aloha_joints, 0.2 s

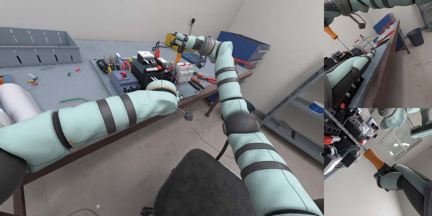R joints 91 58 1 51 156 -94 -115, 769 -303 233, 84 55 5, -55 82 15, 0, tips 31 65 77, 15 33 53, 5 34 54. L joints 120 5 -67 60 64 -59 72, 621 -301 7, 10 -32 -94, -76 58 -28, 25, tips 47 -87 63, 22 -121 81, 3 -129 86. Torso joints 12. Base. Head -28 15. Camera 346 -46 317, 61 -45 -65, -41 -88 23
[2.097, 0.084, -1.172, 1.053, 1.122, -1.033, 1.251, 0.31, 0.047, -0.087, 0.063, 0.022, -0.121, 0.081, 0.003, -0.129, 0.086, 1.589, 1.010, 0.015, 0.898, 2.719, -1.642, -2.009, 0.00, 0.031, 0.065, 0.077, 0.015, 0.033, 0.053, 0.005, 0.034, 0.054, 0.012, 0.000, 0.000, 0.000, -0.490, 0.262]

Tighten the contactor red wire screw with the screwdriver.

[2.098, 0.084, -1.171, 1.052, 1.122, -1.033, 1.250, 0.31, 0.047, -0.087, 0.063, 0.022, -0.120, 0.081, 0.003, -0.129, 0.086, 1.588, 1.011, 0.015, 0.903, 2.714, -1.634, -2.007, 0.00, 0.029, 0.069, 0.073, 0.016, 0.038, 0.046, 0.006, 0.038, 0.049, 0.012, 0.000, 0.000, 0.000, -0.489, 0.264]
